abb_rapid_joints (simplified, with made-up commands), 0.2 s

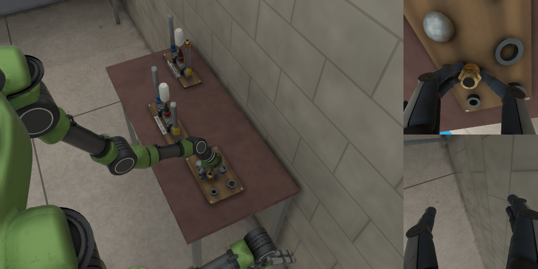R joints 0 8 92 0 -106 9, 581 -235 933, 55 -11 -83, 82 -13 56, 126, tips 0 -75 146, 12 74 147, -12 74 147. L joints 8 21 47 32 -39 126, 603 263 769, -3 2 -100, 90 -43 -4, 26, tips 0 23 145, 12 -20 146, -12 -20 146. Torso joints 757. Base. Camera 214 -511 2129, 26 58 -78, 90 -43 -1
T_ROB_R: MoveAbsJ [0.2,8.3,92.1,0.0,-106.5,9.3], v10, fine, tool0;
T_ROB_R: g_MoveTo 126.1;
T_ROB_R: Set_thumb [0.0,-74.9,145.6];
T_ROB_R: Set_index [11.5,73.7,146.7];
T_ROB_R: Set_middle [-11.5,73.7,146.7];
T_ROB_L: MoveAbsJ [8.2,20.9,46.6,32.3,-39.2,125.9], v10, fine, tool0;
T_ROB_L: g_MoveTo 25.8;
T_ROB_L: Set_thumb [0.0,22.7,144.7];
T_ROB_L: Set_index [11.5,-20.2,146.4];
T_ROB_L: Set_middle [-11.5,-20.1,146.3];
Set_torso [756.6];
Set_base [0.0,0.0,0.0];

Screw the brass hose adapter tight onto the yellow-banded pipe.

T_ROB_R: Set_index [11.5,73.6,146.8];
T_ROB_R: Set_middle [-11.5,73.6,146.8];
T_ROB_L: MoveAbsJ [8.1,21.0,46.2,32.1,-39.2,126.1], v10, fine, tool0;
T_ROB_L: g_MoveTo 9.8;
T_ROB_L: Set_thumb [0.0,0.0,134.3];
T_ROB_L: Set_index [11.5,-0.1,138.3];
T_ROB_L: Set_middle [-11.5,0.0,139.0];
Set_base [0.1,0.0,0.0];
